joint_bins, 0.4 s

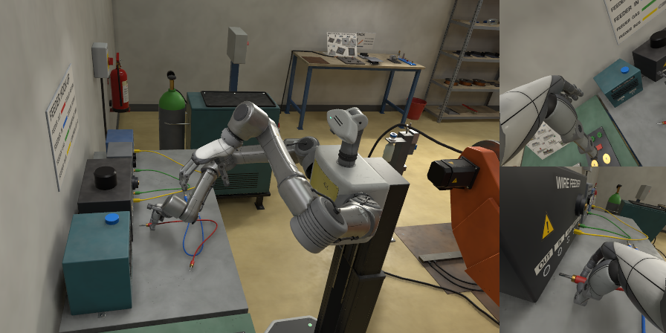R joints 61 45 -82 89 39 -96 165, 734 -319 907, 40 -3 -91, -7 -100 1, 3, tips 17 37 122, 19 63 124, 7 49 67, -11 47 60. L joints 105 64 -57 117 89 -98 77, 579 142 1406, 0 0 -100, -100 0 0, 104, tips 9 10 133, 25 -112 135, 6 -113 135, -11 -113 131. Torso joints 794. Base. Camera 740 1125 2019, -25 -84 -48, -97 23 9

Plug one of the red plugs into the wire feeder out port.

128 128 128 129 128 127 128 0 128 128 128 128 128 128 128 128 128 128 128 128 128 128 128 128 128 128 128 255 128 128 128 128 128 128 128 128 128 128 128 128 128 128 128 128
